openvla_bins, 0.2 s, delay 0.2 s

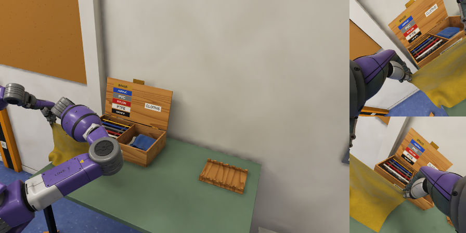R -393 73 1098, -2 82 57, 33 -53 78, 0, tips 14 40 126, 22 51 126, 4 49 126, -13 47 122. L -589 22 1167, 0 83 56, -48 49 -73, 0, tips 14 -42 126, 21 -52 126, 3 -49 126, -13 -47 122. Base. Camera 787, 6 -89 -46

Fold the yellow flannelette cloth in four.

130 133 139 131 129 127 0 128 128 128 128 128 128 128 128 128 128 128 128 131 133 140 132 129 127 0 128 128 128 128 128 128 128 128 128 128 128 128 128 128 128
